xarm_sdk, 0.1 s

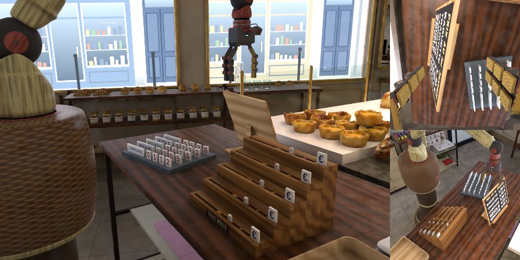R 770 -87 340, 1 0 -100, -100 -1 -1, 114. Base. Camera -116 -1021 473, 56 79 -25, 81 -58 -2
arm.set_servo_cartesian([769.6, -86.7, 339.6, -179.4, -0.1, -89.2])
arm.set_gripper_position(735)
base.move(0.0, 0.0, 0.0)

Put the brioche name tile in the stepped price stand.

arm.set_servo_cartesian([736.6, -42.1, 325.1, -179.4, -0.1, -88.7])
arm.set_gripper_position(477)
base.move(0.2, -0.1, 0.0)
